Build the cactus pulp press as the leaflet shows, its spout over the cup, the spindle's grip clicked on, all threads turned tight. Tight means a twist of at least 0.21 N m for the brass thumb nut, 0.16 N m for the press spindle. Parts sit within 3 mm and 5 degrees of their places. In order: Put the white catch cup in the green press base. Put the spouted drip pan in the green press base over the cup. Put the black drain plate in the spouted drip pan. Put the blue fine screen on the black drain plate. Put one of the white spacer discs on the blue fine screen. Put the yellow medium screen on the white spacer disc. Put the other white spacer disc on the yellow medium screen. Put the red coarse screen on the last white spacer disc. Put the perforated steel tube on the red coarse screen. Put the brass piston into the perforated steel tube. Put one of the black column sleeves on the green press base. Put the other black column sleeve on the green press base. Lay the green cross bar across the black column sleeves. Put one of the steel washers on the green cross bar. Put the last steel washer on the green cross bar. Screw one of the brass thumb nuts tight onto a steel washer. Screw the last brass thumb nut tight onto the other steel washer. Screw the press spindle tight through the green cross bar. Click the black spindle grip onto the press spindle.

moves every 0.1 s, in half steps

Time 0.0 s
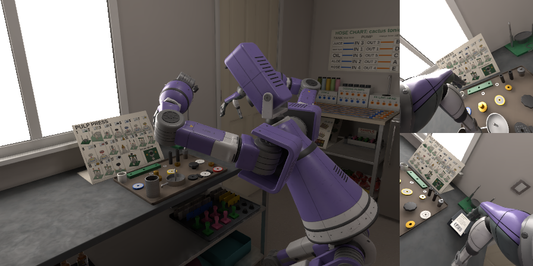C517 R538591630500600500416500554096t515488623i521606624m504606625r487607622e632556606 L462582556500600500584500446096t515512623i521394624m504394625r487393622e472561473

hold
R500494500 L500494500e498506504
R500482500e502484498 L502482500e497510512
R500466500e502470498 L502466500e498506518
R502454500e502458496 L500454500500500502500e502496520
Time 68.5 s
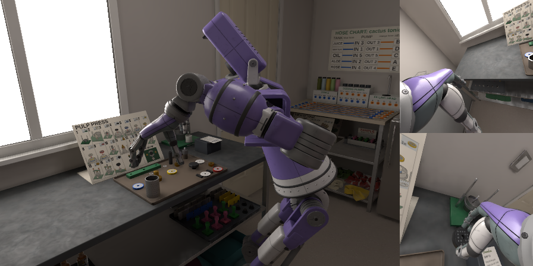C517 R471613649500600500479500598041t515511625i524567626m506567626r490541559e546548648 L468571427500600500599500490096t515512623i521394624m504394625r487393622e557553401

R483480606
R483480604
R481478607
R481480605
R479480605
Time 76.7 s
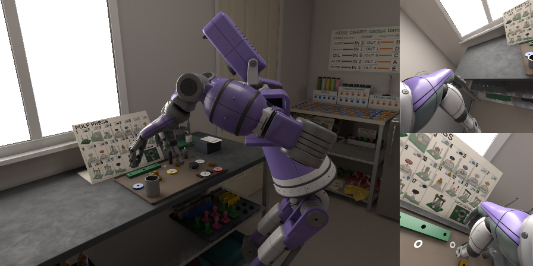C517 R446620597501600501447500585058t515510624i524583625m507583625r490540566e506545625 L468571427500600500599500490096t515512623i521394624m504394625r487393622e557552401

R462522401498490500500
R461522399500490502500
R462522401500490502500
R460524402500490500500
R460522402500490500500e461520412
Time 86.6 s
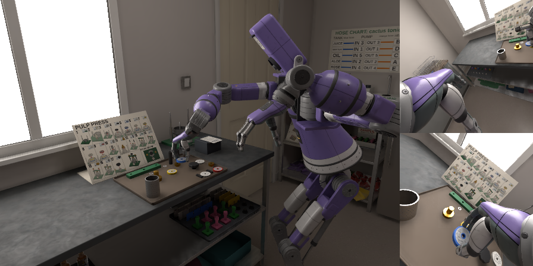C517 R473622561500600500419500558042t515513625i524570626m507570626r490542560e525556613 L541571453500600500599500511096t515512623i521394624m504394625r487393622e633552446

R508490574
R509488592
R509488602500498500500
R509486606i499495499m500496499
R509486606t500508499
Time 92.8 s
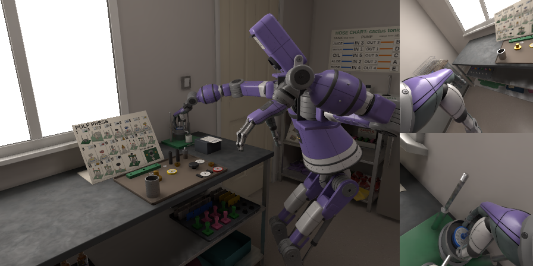C517 R461625704500600500416500554046t514510624i524572626m506571626r490542560e553560675 L541571453500600500599500511096t515512623i521394624m504394625r487393622e633552446

Rt500499500i500507500m500509500r500499503
Rt501502500i500506500m500510500r500499504
Rt501503500m500510500r500499504
R500498502t501503500i500504500m500509500r500499503
R500478502m500509500
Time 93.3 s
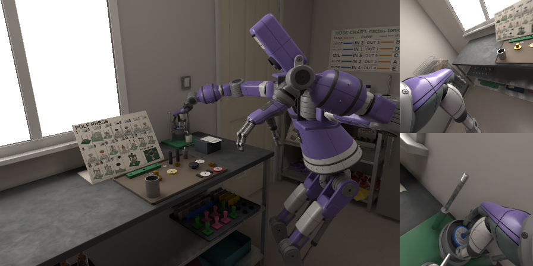C517 R461624704500600500416500554052t515511624i523578625m506578625r490540565e554560676 L541571453500600500599500511096t515512623i521394624m504394625r487393622e633552446

R498456502t500502500r500500501
R500436500t500502500m500503500
R504430496i500499500m500497500
R518440484m500495500
R537458470500502500500t500497500i500503500m500499500
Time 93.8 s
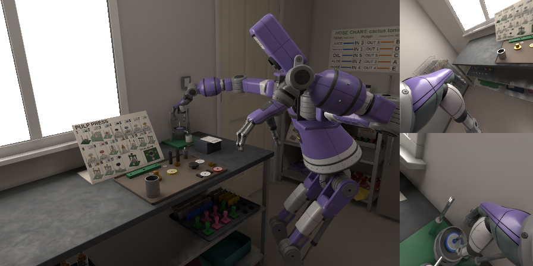C517 R463610702500600500416500554052t515514624i523580625m506582625r490540566e558554679 L541571453500600500599500511096t515512623i521394624m504394625r487393622e633552446

R559480452500506500500e567480541
R574494436498506500500e573488541
R581504423498506498500i500501500
R574508418498508498500
R563516409500508498500
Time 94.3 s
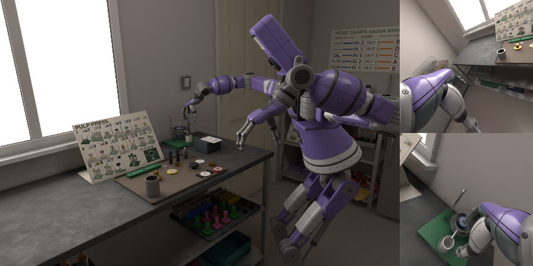C517 R481608685499600500419499559057t515511624i524583625m506583625r490540566e575552688 L541570453500600500599500511096t515512623i521394624m504394625r487393622e632552446

R550522402500508498500
R535530394498508498500
R521536393498508498500
R513538392500508498500e443496474
R511540390500508498500e432494465
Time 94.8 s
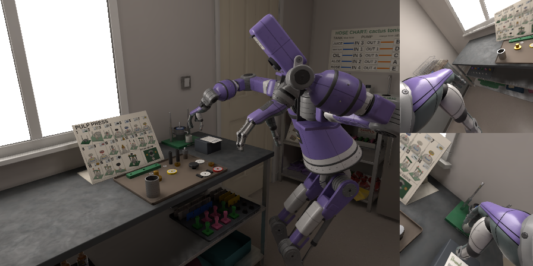C517 R490615658499600500424499565057t515511624i524583625m506583625r490540566e570553686 L541570453500600500599500511096t515512623i521394624m504394625r487393622e633552446

R509538391498508498500e430498461
R511542390498508498500e425504452
R511538390500508500500
R509534391500506500500
R508538401500506498500
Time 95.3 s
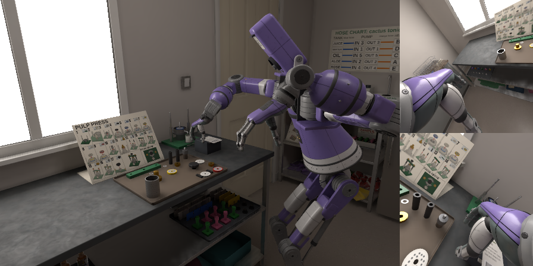C517 R492625630500600500429500571057t515511624i524583625m506583625r490540566e550554672 L541571453500600500599500511096t515512623i521394624m504394625r487393622e633552446

R508534407500506500500
R508528421500506500500
R506520437500504500500
R504514461500502502500
R502508480502502502500
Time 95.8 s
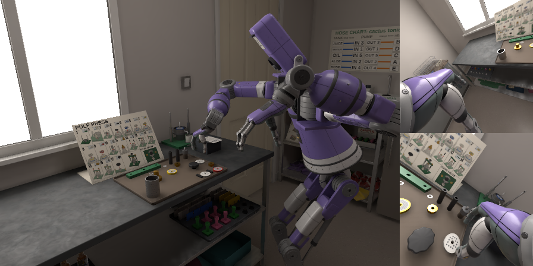C517 R494632611499600501432499574057t515511624i524583625m506583625r490540566e538559658 L541571453500600500599500511096t515512623i521394624m504394625r487393622e633552446

hold
R500500498500500500500
hold
hold
hold
R500516500
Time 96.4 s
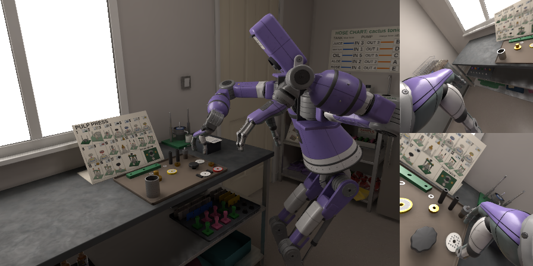C517 R494632610499600501433498574057t515511624i524583625m506583625r490540566e537560657 L541571453500600500599500511096t515512623i521394624m504394625r487393622e633552446

R498534500
R500548498
R500550498
R500544500
R500534500
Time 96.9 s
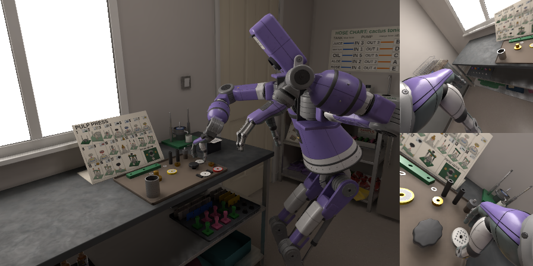C517 R494643610499600501433498574057t515511624i524583625m506583625r490540566e537566655 L541571453500600500599500511096t515512623i521394624m504394625r487393622e633552446

R500524500
R500516500
hold
R500504500
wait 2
Rt500503500i500497500m500498500
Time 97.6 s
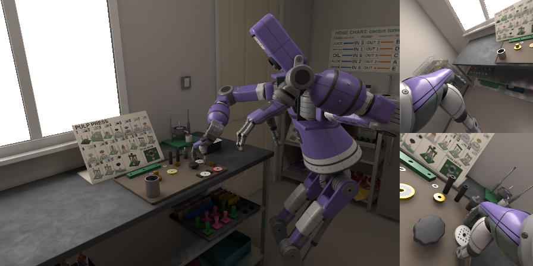C517 R494646610499600501433499574058t515510624i524583625m506583625r490540566e536567654 L541571453500600500599500511096t515512623i521394624m504394625r487393622e633552446

Rt500506500i500495500m500495500
hold
Ri500495500m500495500
Ri500495500m500496500
Rt501505500i500495500m500496500
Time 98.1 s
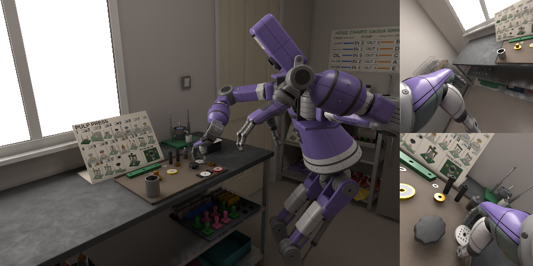C517 R494646610499600501433499574049t514513624i523577626m506576625r490540566e536567654 L541571453500600500599500511096t515512623i521394624m504394625r487393622e633552446

Ri500495500m500496500
Rt501505500i500495500m500496500
Rt501505500i500495500m500496500
Rt501501500i500499500m500501500
Rt501506500i500498500m500499500r500500499
Rt501507499i500498499r500500497
Rt501508499i500497499m500497499
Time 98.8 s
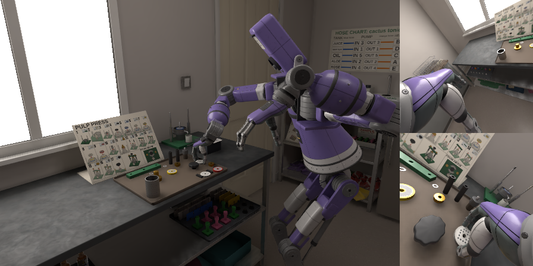C517 R494646610499600501433499574045t514513624i524572626m506573625r490540565e536567654 L541571453500600500599500511096t515512623i521394624m504394625r487393622e633552446

Ri500496499r500500497
Rt501508500r500500497
Rm500498500
Rr500501498
R500500502
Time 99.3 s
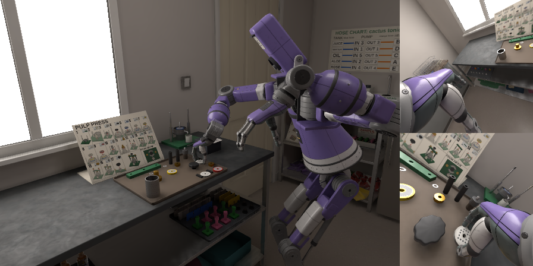C517 R494646610499600501433499574043t515514624i524572625m506572625r490541560e536567654 L541571453500600500599500511096t515512623i521394624m504394625r487393622e633552446

R500488502e498486500
R500470500
R500452500
R502446500
R500446500
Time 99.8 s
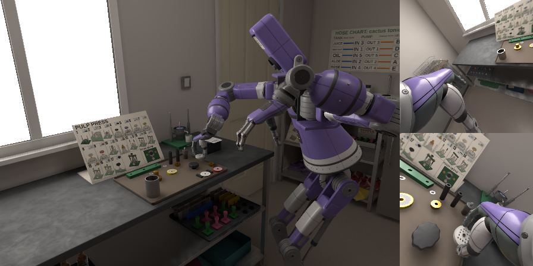C517 R494636610499600501433498574043t515514625i524572625m506572625r490541560e537562656 L541570453500600500599500511096t515512623i521394624m504394625r487393622e633552446

R500450500
R500464500
R500474500
hold
hold
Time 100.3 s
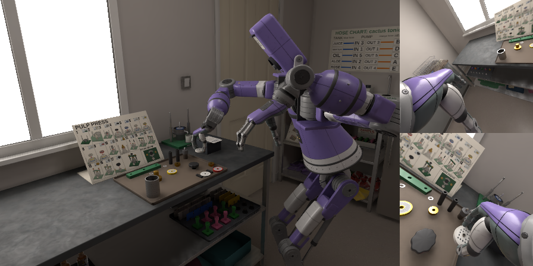C517 R494629610499600501433498574043t515514625i524572625m506572625r490541560e537558657 L541571453500600500599500511096t515512623i521394624m504394625r487393622e633552446

R500500500
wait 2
R494494517
R486486538498498498500
R478476563498496498500
R472468581498496500500
